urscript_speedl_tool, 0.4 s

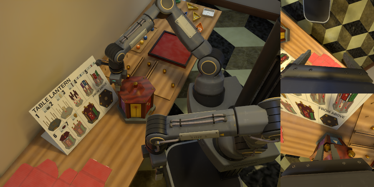R -108 984 810, 0 100 0, 18 0 98, 23. L 50 864 368, 0 100 0, 20 0 -98, 110. Base. Camera 1987, 0 79 61, 100 0 0

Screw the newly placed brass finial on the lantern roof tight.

speedl(in_tool([0.001, 0.002, 0.000, 0.00, 0.01, 2.15]), a=5) # right
rq_move(255) # right
speedl(in_tool([0.000, 0.001, 0.000, 0.00, 0.00, 0.00]), a=5) # left
rq_move(0) # left
set_base([0.000, 0.000, 0.000])
